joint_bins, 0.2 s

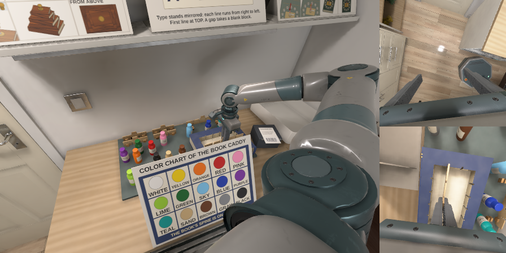R joints 67 90 -90 111 -100 70 -42, 396 -585 85, -1 -3 -100, 91 -42 0, 3. L joints -4 108 5 112 107 -85 23, 435 545 332, 0 0 -100, 0 -100 0, 128. Torso joints 826. Base. Head -45 42. Camera 112 -59 698, 52 -53 -67, -71 -71 0

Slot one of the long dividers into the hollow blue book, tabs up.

127 128 128 128 129 126 128 1 128 128 128 128 128 128 128 255 128 128 128 128 128 128
